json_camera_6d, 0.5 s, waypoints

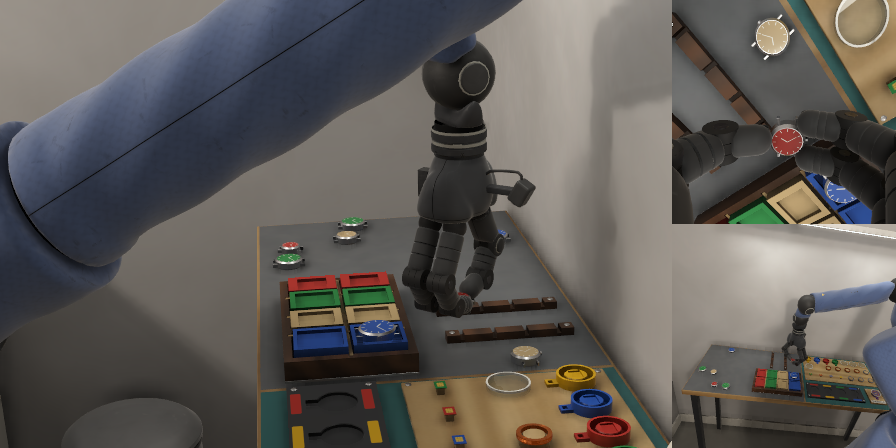R 140 90 1264, 4 95 32, -59 28 -76, 18, tips 0 -21 158, 15 19 159, -15 20 160. Base. Camera 550, -5 -95 -32
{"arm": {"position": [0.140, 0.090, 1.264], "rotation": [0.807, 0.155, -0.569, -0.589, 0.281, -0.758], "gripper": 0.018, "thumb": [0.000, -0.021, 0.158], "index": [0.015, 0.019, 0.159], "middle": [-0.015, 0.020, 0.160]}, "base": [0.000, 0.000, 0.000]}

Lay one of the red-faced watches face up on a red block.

{"arm": {"position": [0.064, 0.052, 1.367], "rotation": [0.980, 0.023, -0.199, -0.196, 0.318, -0.928], "gripper": 0.003, "thumb": [0.000, -0.018, 0.156], "index": [0.015, 0.016, 0.158], "middle": [-0.015, 0.017, 0.158]}, "base": [0.000, 0.000, 0.000]}
